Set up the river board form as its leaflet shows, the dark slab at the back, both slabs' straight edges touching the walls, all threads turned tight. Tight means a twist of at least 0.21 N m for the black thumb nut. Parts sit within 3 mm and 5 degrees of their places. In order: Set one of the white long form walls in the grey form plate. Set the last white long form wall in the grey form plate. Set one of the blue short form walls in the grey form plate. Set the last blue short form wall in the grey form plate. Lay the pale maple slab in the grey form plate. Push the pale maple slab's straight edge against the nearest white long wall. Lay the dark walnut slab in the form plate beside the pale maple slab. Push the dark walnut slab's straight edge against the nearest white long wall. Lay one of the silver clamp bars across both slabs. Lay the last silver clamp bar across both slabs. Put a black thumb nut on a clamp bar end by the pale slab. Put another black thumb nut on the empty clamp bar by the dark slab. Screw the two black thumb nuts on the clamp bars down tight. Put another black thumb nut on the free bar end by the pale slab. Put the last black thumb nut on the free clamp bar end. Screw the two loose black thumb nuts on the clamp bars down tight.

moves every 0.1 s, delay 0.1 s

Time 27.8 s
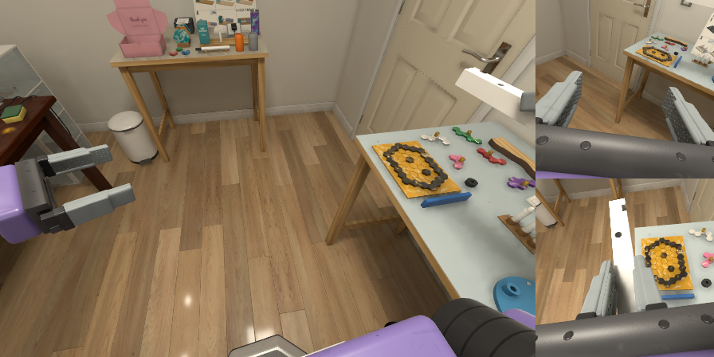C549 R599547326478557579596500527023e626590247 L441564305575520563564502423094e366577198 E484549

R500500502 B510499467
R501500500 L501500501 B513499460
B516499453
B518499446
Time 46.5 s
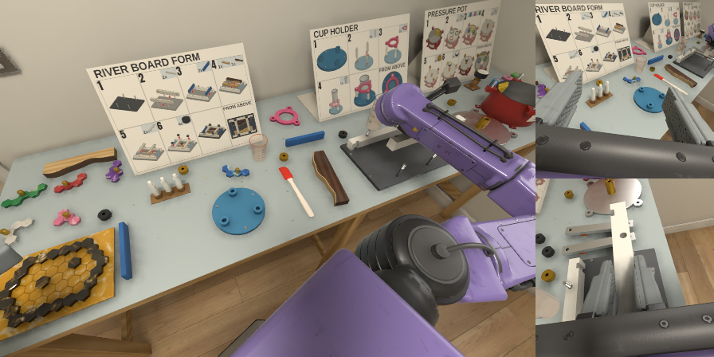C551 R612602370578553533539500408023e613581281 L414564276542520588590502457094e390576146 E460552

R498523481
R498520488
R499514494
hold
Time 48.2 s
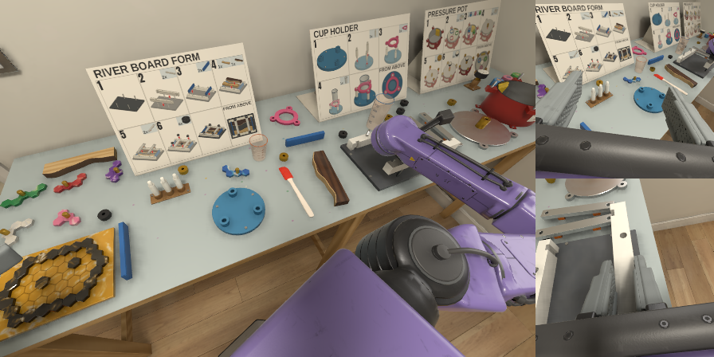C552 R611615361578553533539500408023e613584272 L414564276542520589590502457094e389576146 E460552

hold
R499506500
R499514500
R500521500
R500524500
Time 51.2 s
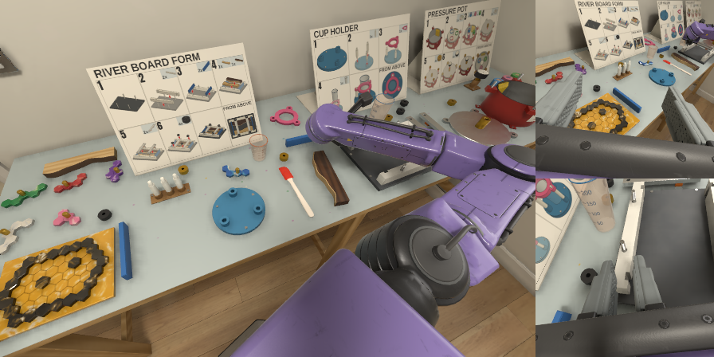C551 R565614382566553553563500422022e602578311 L376564243542520589590502457094e401590137 E460552

R420496502500482501500
R420494497499481501500
R420492494499481500500
R421491490499480500500e460490532
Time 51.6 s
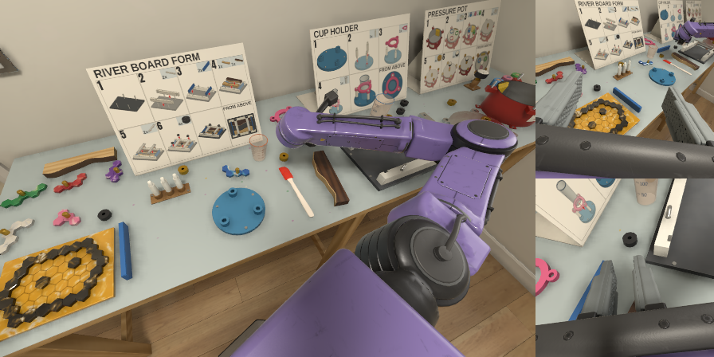C552 R545613383556554563575500433022e591574323 L375564243542520589590502457094e401590137 E460552

R422490487500480500500e458492529
R422490482500480501500
R423490478499480501500
R424492474499480501500
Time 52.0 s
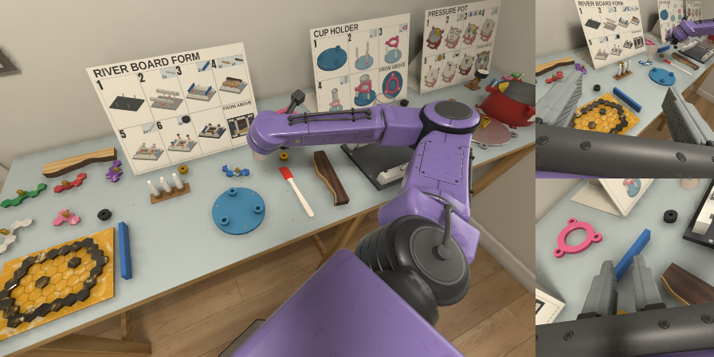C552 R518610380541554573587499452022e579571332 L375563243542520589590502457094e401590137 E460552

R426493471499480501500
R427496468499481500500
R428499465499481500500
R430502461499482500500
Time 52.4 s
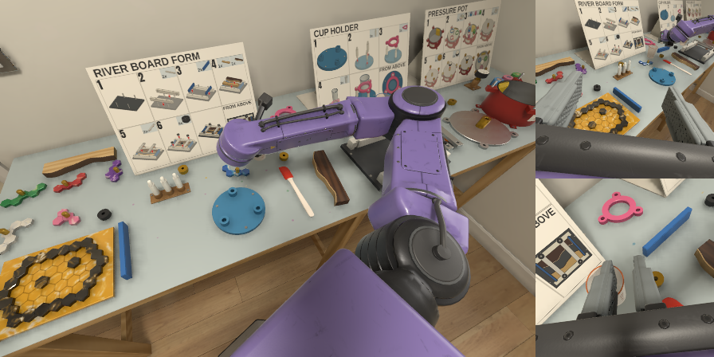C551 R496608372525555580595500470022e565568339 L375563243542520589590502457094e401590137 E460552

R431504459500482501500e446502510
R433506456499482501500
R435506454499482501500
R436506452499482500500
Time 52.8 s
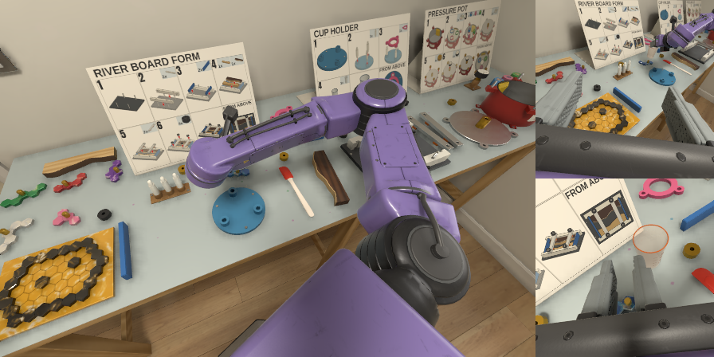C551 R475608360511555583599499488022e548567342 L375563243542520589590502457094e401590137 E460552

R437505451500481500500
R437505449500481500500
R438504448499481500500
R439502447499481501500
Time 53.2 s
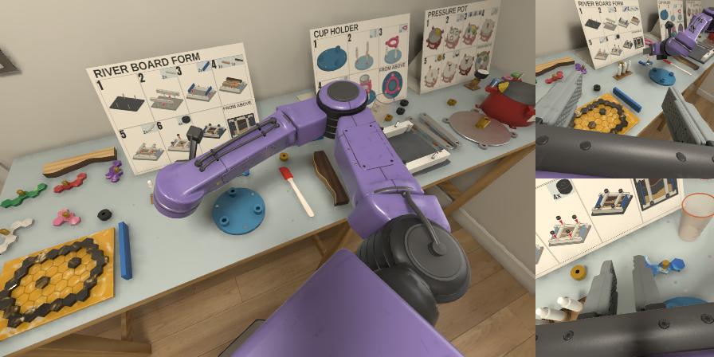C551 R459610348497555583600499504022e531568342 L375563243542520589590502457094e401590137 E460552

R439501447499482501500
R441502446499483500500
R441503445499484500500e447513477
R442505445500486500500 Le499503502
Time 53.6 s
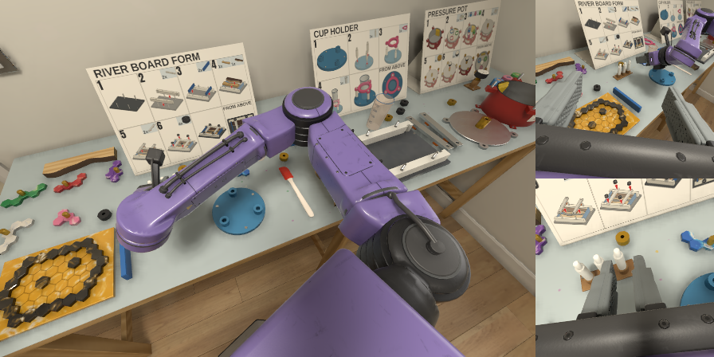C551 R438611330480556580597499524022e514569337 L375563243542520589590502457094e401590137 E460552

R444508445500488501500
R448511449500490501500
R454514454
R463518463499495500500
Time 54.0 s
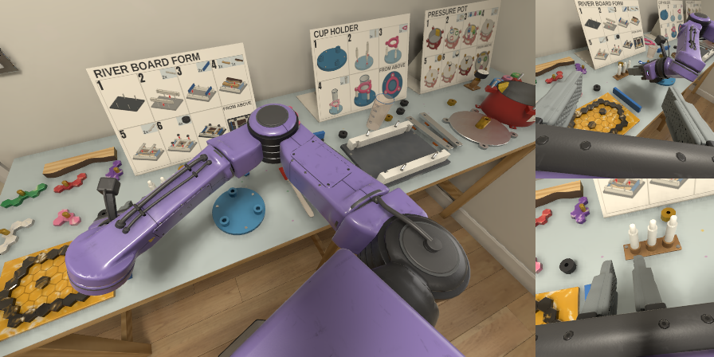C551 R421613314470556577593499536022e499573329 L375563243542520589590502457094e401590138 E460552

R473521472
R482523482500497500500
R489522490
R495516496
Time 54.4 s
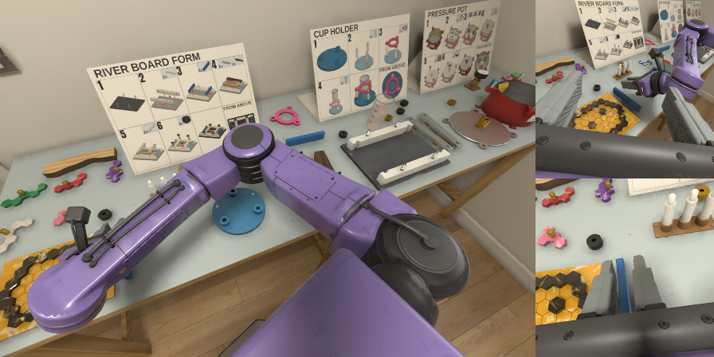C551 R412618305468557576592499540022e490577321 L375564243542520589590502457094e401591138 E460552

hold
hold
R500501500
hold
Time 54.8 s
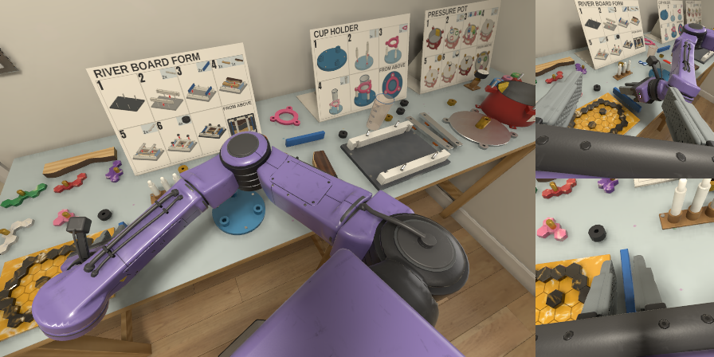C551 R410622303466556575591499541022e489580319 L375563243542520589590502457094e401591138 E460552

hold
R500508500499500501500
R500515500499499501500
R500521500
R500520500
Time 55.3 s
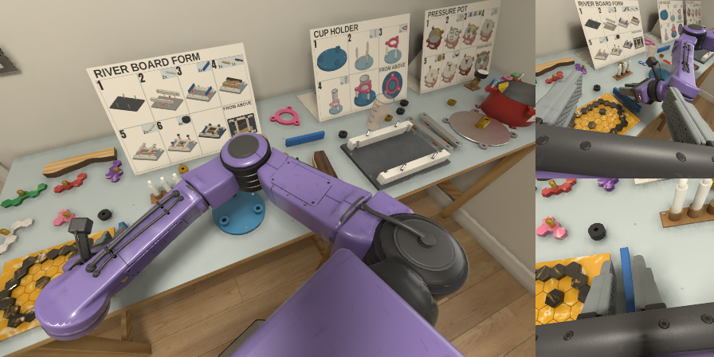C551 R410624303466557575591500541022e489581320 L375563243542520589590502457094e401591138 E460552

R500515500
R500509500
hold
R500501500500500500478
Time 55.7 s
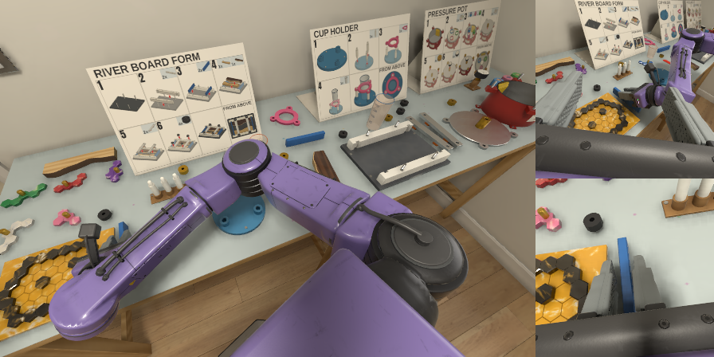C551 R410629303465557575591500542022e489585319 L375563243542520589590502457094e401591138 E460552

hold
hold
hold
R500499500
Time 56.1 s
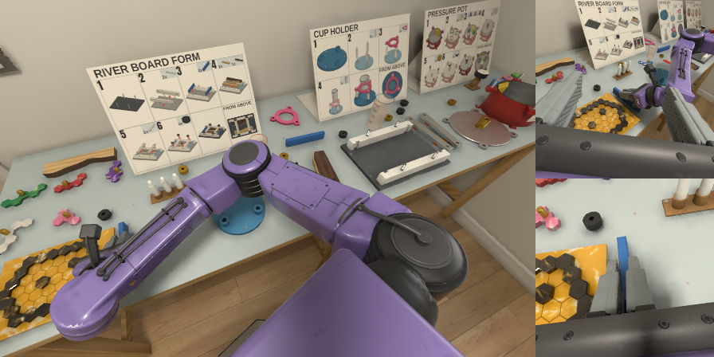C551 R410630303465557575591500542010e489585319 L375563243542520589590502457094e401591138 E460552

R500494500
R500487501
R500479501
R500474500
R500471500
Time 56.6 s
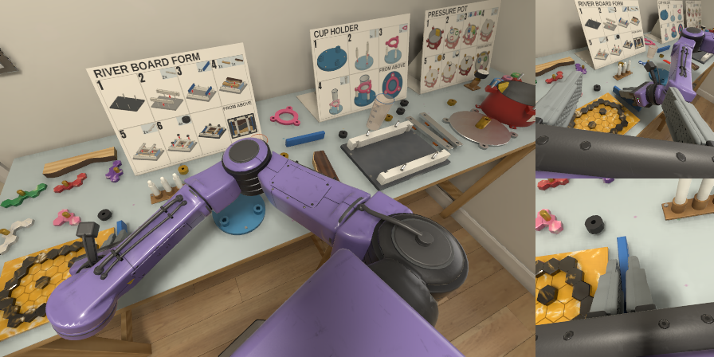C551 R410627303465557575591500542010e489583320 L375563243542520589590502457094e401591138 E460552

R500470500
R501477500
hold
hold
